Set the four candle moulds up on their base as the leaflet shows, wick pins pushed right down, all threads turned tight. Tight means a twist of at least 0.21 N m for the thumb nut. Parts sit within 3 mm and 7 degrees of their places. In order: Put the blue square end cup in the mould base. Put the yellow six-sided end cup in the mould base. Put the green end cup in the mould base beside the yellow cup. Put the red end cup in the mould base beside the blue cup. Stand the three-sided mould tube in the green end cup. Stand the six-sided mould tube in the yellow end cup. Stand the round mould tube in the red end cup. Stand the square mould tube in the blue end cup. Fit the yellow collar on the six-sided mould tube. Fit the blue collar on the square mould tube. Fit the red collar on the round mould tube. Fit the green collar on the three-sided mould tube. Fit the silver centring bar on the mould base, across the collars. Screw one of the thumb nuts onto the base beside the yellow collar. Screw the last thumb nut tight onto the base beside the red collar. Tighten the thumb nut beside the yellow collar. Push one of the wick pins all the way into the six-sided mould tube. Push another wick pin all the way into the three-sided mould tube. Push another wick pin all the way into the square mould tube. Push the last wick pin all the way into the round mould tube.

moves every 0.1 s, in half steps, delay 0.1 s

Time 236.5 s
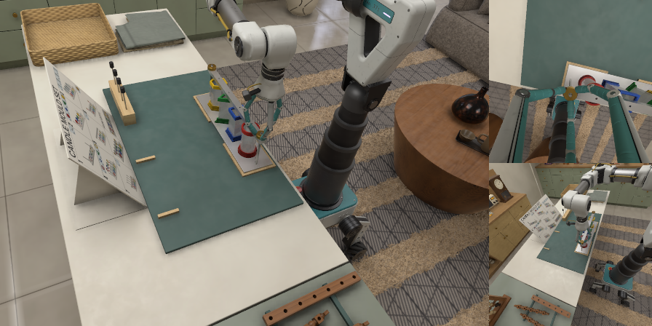C546 R532683457500600500487500599023t500482698i515508699m485510699e495610537

R506500501500570500500
R506500501500570500500i464486484
R504500499500570500500
R504500499500570500500
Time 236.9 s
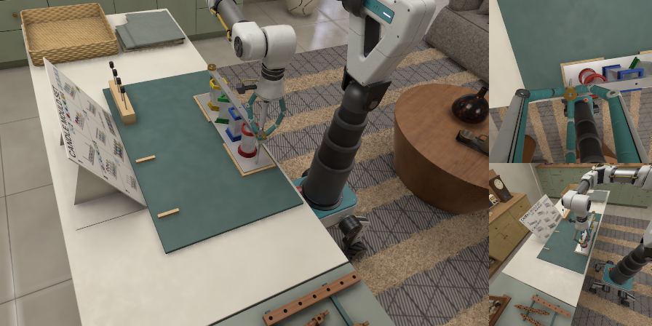C546 R532683457500600500525500597022t500482698i515508699m485510699e495611537

R504500499500570500500
R504500499500570500500
R504500499500568500500i464487484m529475484
R504500499500556500500
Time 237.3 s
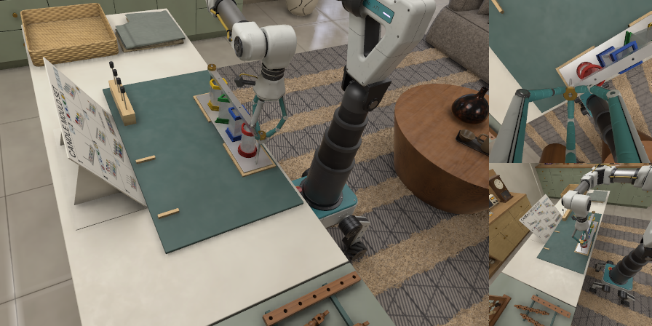C546 R532683457500600500560500580022t500482698i515508699m485510699e495612537

R504500499500542500500
R504500499500532500500
R504500499500526500500
R504500499500524500500i464489484m529474484
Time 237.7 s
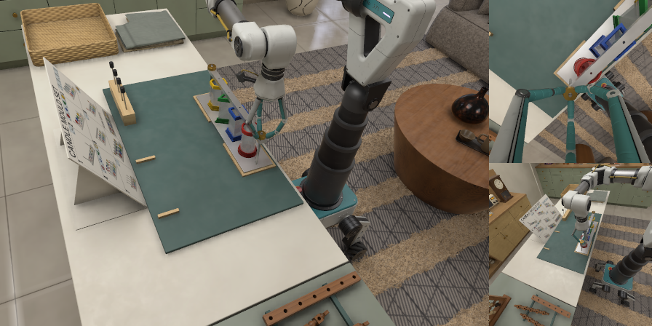C546 R532683457500600500577500564022t500482698i515507699m485510699e495612537

R504500499500524500500
R504500499500524500500
R504500499500524500500
R504500499500524500500
